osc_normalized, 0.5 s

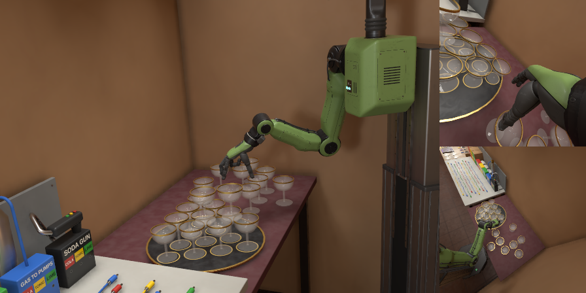R 471 -257 173, 0 -2 -100, 94 -34 0, 94, tips 15 -8 124, 24 101 126, 7 101 125, -10 41 66. Base. Camera 829 1385 774, -17 -95 -28, -98 20 -8

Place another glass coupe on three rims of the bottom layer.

[-0.290, -0.189, -0.190, 0.030, -0.009, -0.215, -0.95, 0.000, 0.000, 0.000, 0.000, 0.000, 0.000, 0.000, 0.000, 0.000, 0.000, 0.000, 0.000, 0.000, 0.000, 0.000]
